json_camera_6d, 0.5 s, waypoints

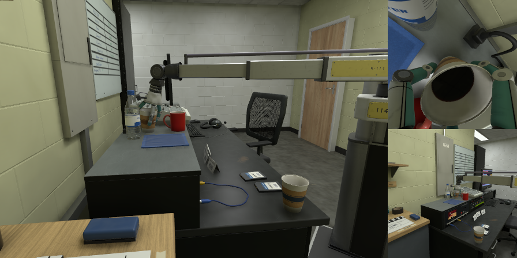R -228 -44 1093, -27 92 28, -30 -35 89, 70, tips 0 -41 146, 41 23 146, -36 21 146. Camera 270, -1 -97 -23
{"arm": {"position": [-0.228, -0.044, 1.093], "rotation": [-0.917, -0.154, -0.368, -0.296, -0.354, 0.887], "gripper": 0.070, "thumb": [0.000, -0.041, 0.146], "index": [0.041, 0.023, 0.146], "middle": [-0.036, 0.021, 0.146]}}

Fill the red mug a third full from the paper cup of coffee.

{"arm": {"position": [-0.229, -0.061, 1.089], "rotation": [-0.917, -0.156, -0.368, -0.296, -0.355, 0.887], "gripper": 0.055, "thumb": [0.000, -0.036, 0.145], "index": [0.039, 0.022, 0.146], "middle": [-0.029, 0.014, 0.145]}}
